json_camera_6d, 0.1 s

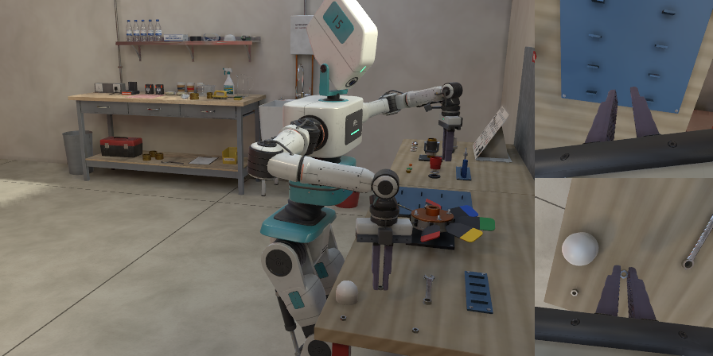R 281 263 1315, 1 97 26, 100 2 -9, 12. L 700 -80 2066, 1 97 26, 3 -26 97, 22. Base. Camera 651, -1 -97 -26
{"right": {"position": [0.281, 0.263, 1.315], "rotation": [0.086, -0.260, 0.962, 0.996, 0.015, -0.085], "gripper": 0.012}, "left": {"position": [0.700, -0.080, 2.066], "rotation": [-1.000, 0.007, 0.029, 0.026, -0.256, 0.966], "gripper": 0.022}, "base": [0.000, 0.000, 0.000]}

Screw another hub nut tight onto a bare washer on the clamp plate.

{"right": {"position": [0.306, 0.226, 1.344], "rotation": [-0.105, -0.258, 0.960, 0.994, -0.034, 0.100], "gripper": 0.000}, "left": {"position": [0.700, -0.080, 2.066], "rotation": [-1.000, 0.007, 0.029, 0.026, -0.255, 0.966], "gripper": 0.022}, "base": [0.000, 0.000, 0.000]}
